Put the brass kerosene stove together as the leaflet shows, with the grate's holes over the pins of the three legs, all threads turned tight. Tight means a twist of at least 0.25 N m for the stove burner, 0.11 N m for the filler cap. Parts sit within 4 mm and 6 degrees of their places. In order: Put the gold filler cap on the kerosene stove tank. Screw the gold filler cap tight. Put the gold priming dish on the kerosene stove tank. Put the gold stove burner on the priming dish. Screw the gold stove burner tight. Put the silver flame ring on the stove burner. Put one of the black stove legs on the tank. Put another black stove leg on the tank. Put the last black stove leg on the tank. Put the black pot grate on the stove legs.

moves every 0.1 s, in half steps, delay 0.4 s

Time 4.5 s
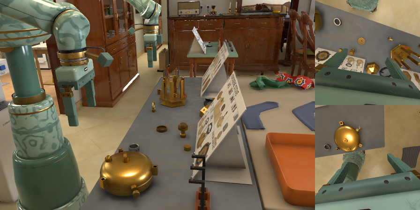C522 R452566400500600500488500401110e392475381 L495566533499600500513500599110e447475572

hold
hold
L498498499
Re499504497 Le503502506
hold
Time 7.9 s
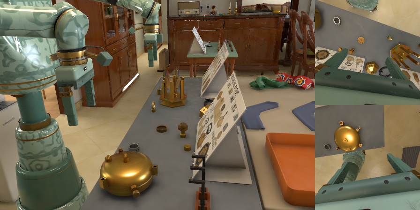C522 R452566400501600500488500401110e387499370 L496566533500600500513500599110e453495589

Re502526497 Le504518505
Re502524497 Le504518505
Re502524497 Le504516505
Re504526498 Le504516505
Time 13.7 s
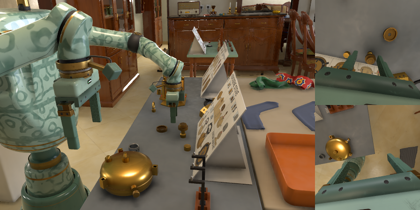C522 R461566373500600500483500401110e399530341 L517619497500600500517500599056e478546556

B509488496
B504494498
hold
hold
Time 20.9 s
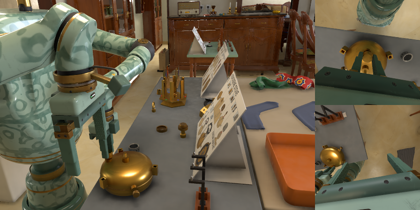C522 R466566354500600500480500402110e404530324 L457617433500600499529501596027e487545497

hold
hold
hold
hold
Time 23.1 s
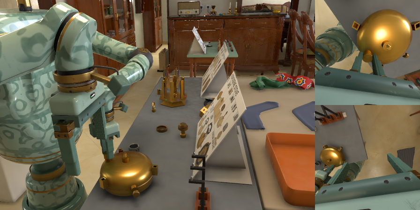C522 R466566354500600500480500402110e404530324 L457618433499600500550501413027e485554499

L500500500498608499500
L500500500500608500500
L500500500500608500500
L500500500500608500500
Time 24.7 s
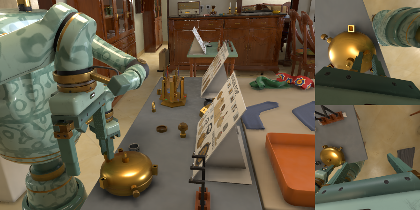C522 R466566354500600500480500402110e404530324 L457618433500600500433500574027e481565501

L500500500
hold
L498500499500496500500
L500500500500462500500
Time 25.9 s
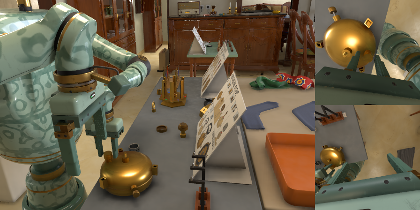C522 R466566354500600500480500402110e404530324 L457618433500600500401500517042e482561500

L500500500500400500500
L498500499500398500500
L500498500500398500500
L499498502500398500500
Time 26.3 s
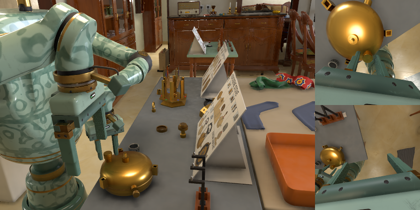C522 R466566354500600500480500402110e404530324 L457618433500600500417500444042e484557500

L499498502500398500500
L497500501500398500500
L500500500500400500500
L500500500500398500500
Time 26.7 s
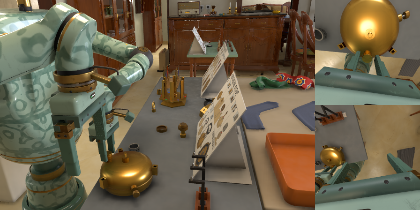C522 R466566354500600500480500402110e404530324 L457618433500600500478500402042e485552498

L500498500499398502500
L500498500499398502500
L499500502500398500500
L497500501500400500500
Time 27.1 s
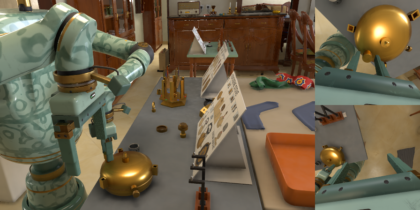C522 R466566354500600500480500402110e404530324 L457618433500600500551500414042e486548497

L500498500500404500460
L500498500500436500460
L502498501500476500473
L502500501
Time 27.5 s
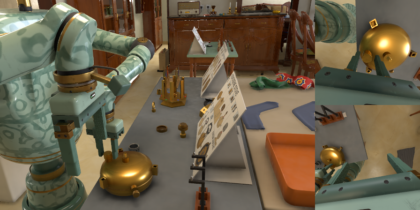C522 R466566354500600500480500402110e404530324 L457618433500600500597500474042e487544496

hold
hold
hold
L502502501
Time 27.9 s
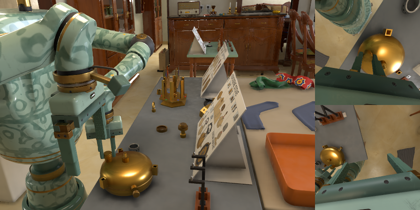C522 R466566354500600500480500402110e404530324 L457618433500600500598500521027e487541495

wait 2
L502502501500506500500
L502502501500540500500
L502500501500578500500
L502502501500598500500
L502502501500602500500
L502500501500604500500
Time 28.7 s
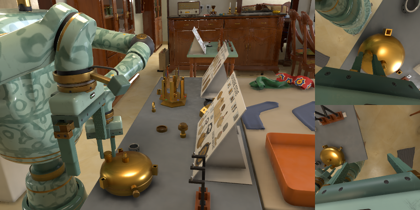C522 R466566354500600500480500402110e404530324 L457618433500600500599500516027e487541495

L502500501501604498500
L502502501501604498500
L502502501500604500500
L502500501500602500500
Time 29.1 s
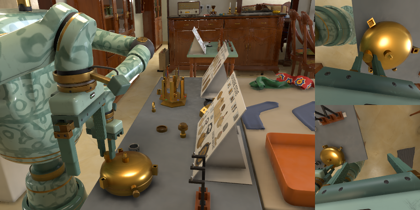C522 R466566354500600500480500402110e404530324 L457618433499600500585500448027e487544496

L502500501501602498500
L502500501501604498500
L503502499500602500500
L503502499500602500500
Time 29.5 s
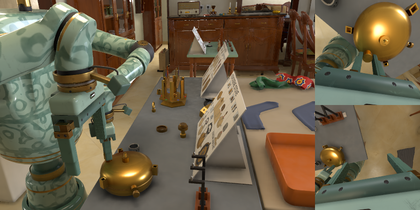C522 R466566354500600500480500402110e404530324 L457619433499600500526500403027e486547497

L503500499501602498500
L503500499501602498500
L503500499500602500500
L501500498498602499500
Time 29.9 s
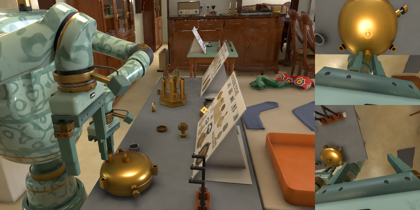C522 R466566354500600500480500402110e404530324 L457619433499600500452500412027e486550498

L501502498498602499500
L501500498500602500500
L501500498501602498500
L501500498498600499500
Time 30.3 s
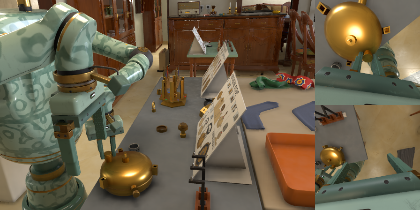C522 R466566354500600500480500402110e404530324 L457619434499600501404500471027e485553499

L501500498498596499500
L501500498498564499500
hold
L501500498500504500500
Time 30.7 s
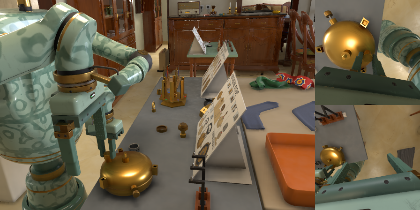C522 R466566354500600500480500402110e404530324 L457619434500600501411500545027e484556499

hold
hold
L501500498498498499515
hold
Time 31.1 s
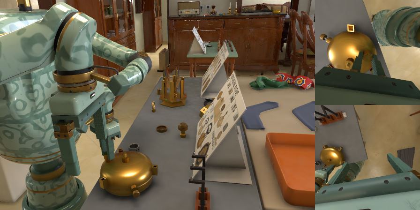C522 R466566354500600500480500402110e404530324 L457619434500600500433500575027e484558500

hold
L497500501
L497500501500496500500
L497500501500462500500
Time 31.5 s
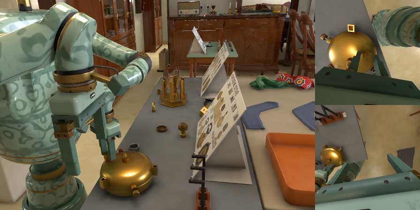C522 R466566354500600500480500402110e404530324 L457619433500600500433500575042e484558500

L500500500500422500500
L500498500500402500500
L499498502500398500500
L499500502500398500500
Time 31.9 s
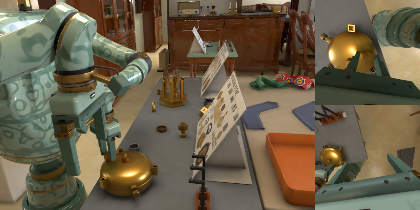C522 R466566354500600500480500402110e404530324 L457619433500600500430500571042e484558500

L499500502500398500500
L500498500500398500500
L500498500500398500500
L499500502499398502500
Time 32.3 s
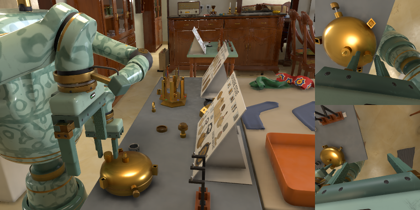C522 R466566354500600500480500402110e404530324 L457619433500600500400500508042e485555499

L500500500498398499500
L500500500500398500500
L500498500500400500500
L499498502500400500500
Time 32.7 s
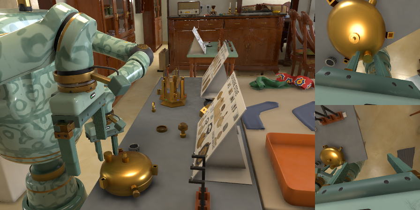C522 R466566354500600500480500402110e404530324 L457619433500600501423500437042e486550497

L499500502500398500500
L498500499499398502500
L500498500500398500500
L499498502500400500500
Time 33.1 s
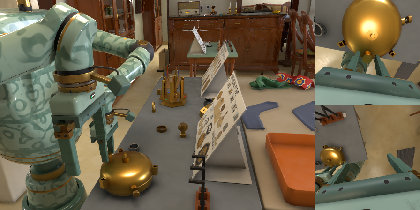C522 R466566354500600500480500402110e404530324 L457619433500600500488500401042e486546497

L499500502500398500500
L499500502500398500500
L500498500500400500500
L498498499500400500500
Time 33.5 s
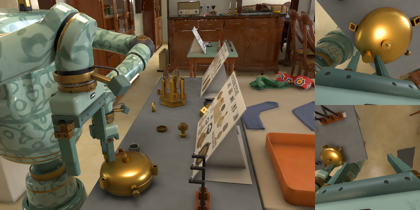C522 R466566354500600500480500402110e404530324 L457619433500600500560500420042e487542495

L498498499499402502460
L499500502499436502460
L501500503500476500472
L502502501
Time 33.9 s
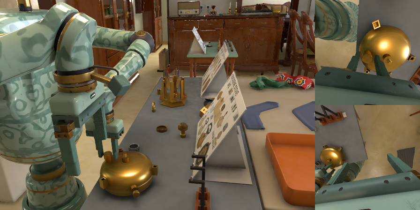C522 R466566354500600500480500402110e404530324 L457619433500600500598500482042e487538493

L502504501
L502508501
hold
hold
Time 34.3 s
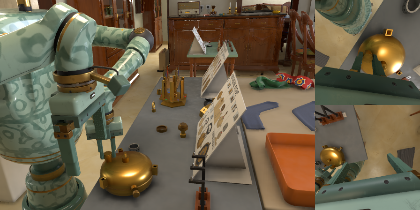C522 R466566354500600500480500402110e404530324 L457619433499600500598501521027e487535492

L502508501500506500500
L502508501500542500500
L502508501501582498500
L502508501501604498500
L502508501500610500500
L502508501500610500500
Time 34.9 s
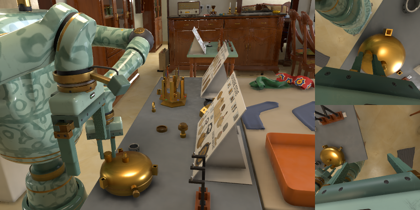C522 R466566354500600500480500402110e404530324 L457619433499600500599501516027e487535492

L502510501500610500500
L502508501500612500500
L502508501500610500500
L502508501498610499500
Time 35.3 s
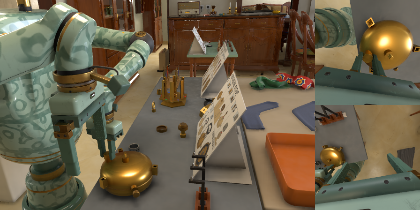C522 R466566354500600500480500402110e404530324 L457619433499600500583501445027e487538494

L502508501498610499500
L503508499501610498500
L503508499501610498500
L503510499500610500500
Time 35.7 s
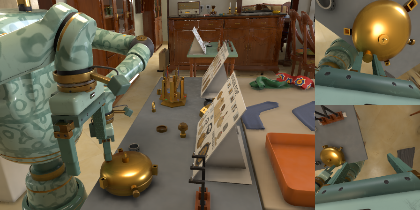C522 R466566354500600500480500402110e404530324 L457619433499600500518501402027e487542495

L503508499500608500500
L503508499498582499500
L503508499498552499500
L501508498500536500500
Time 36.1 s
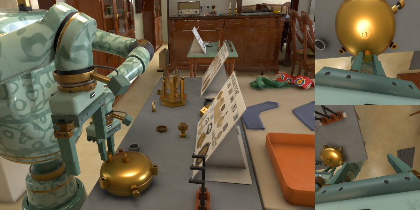C522 R466566354500600500480500402110e404530324 L457619433500600501441501419027e486545496

L501510498500532500500
L501508498500532500500
L501508498500534500500
L501508498500534500500
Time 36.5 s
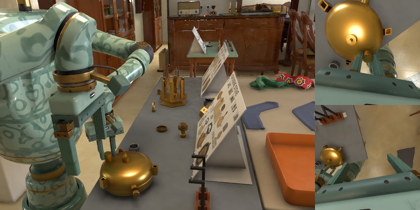C522 R466566354500600500480500402110e404530324 L457619434500600501409500459027e486548497

L501508498500532500500
L501508498500524500500
L501510498500518500500
L501510498498514499500
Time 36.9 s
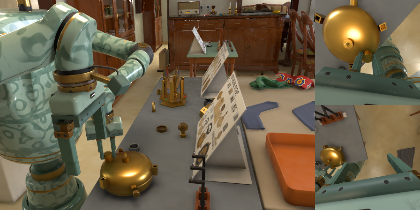C522 R466566354500600500480500402110e404530324 L457619434500600501402500481027e486549497

L501508498498514499500
L501508498500512500500
L501508498500512500500
L500508500500514500500
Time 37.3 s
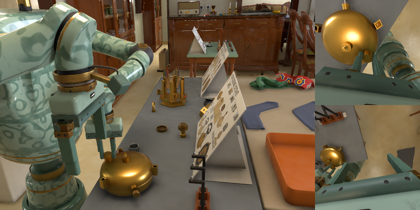C522 R466566354500600500480500402110e404530324 L457619434500600501400500495027e486550497

L500508500500514500500
L500508500500512500500
L502508501500512500500
L502508501500514500500
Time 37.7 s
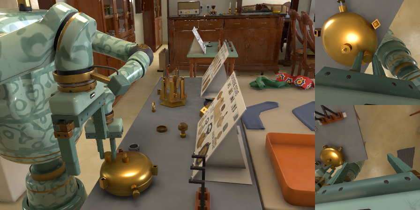C522 R466566354500600500480500402110e404530324 L457620433500600501400500503027e486550497

L502508501501514498500
L502508501501520498500
L502508501500528500500
L502508501500532500500
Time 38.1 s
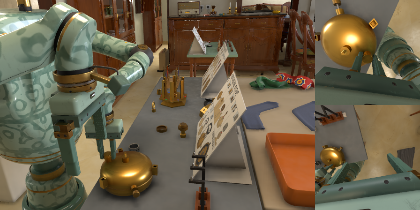C522 R466566354500600500480500402110e404530324 L457620433500600500401500511027e486551498

L502508501500532500500
L502508501500532500500
L502508501500532500500
L502508501501534498500
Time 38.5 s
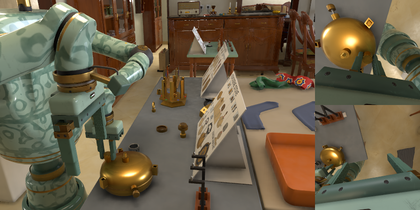C522 R466566354500600500480500402110e404530324 L457620433500600501403500526028e485551498

L502508501501534498500
L500498500500488500500
L500498500499474502500
hold
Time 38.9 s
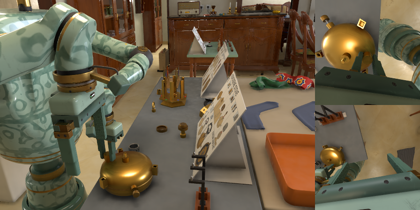C522 R466566354500600500480500402110e404530324 L457621433500600500411500546027e485553498

hold
hold
L500498500500500500519
hold
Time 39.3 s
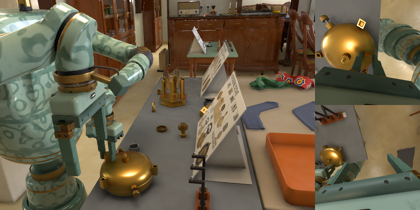C522 R466566354500600500480500402110e404530324 L457621433500600500410499544027e485553498

hold
hold
L499486502
L499464502
L506446513498496499534
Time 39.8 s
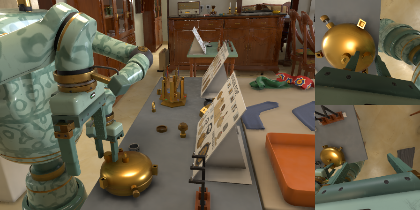C522 R466566354500600500480500402110e404530324 L457620433500600501410499544046e485553498

L518442533500486500500
L530460559500472500500
L543494585500456500500
L553518600500446500500
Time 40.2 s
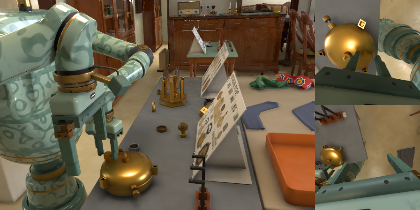C522 R466566354500600500480500402110e404530324 L457617433500600500410500544046e486550498

L554526603502442501500
L554530603502440501500
L554530603500440500500
L552528602500442500500
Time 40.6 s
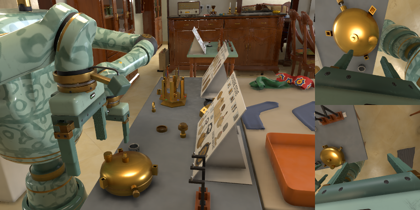C522 R466566354500600500480500402110e404530324 L463609445500600499403500525080e490542511

L552530602502442501500
L552530602503442499500
L554528603501442498500
L554528603500442500500
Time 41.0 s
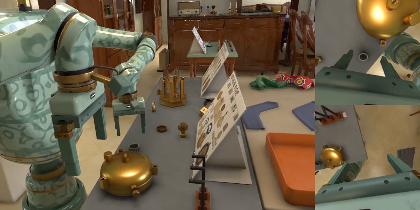C522 R466566354500600500480500402110e403530324 L475615467500600499402500481080e489544536

L553530600500442500500
L551528599501442498500
L549526595501446498500
L543522581500454500500
